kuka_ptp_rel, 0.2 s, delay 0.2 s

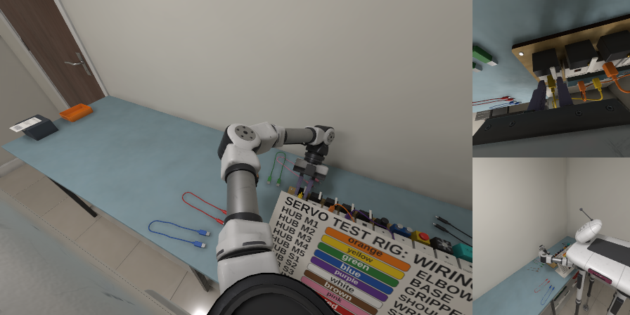R joints -35 93 109 76 58 103 -38, 703 -8 60, -63 0 -78, -1 -100 1, 22. Torso joints 669. Base. Camera 243 36 643, 63 31 -71, 44 -90 0

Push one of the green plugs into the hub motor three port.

PTP_REL {A1 1.33, A2 4.92, A3 1.98, A4 -0.48, A5 -2.56, A6 0.26, A7 5.00}
GRIP(30.9)
SET_torso({t1 -0.9})
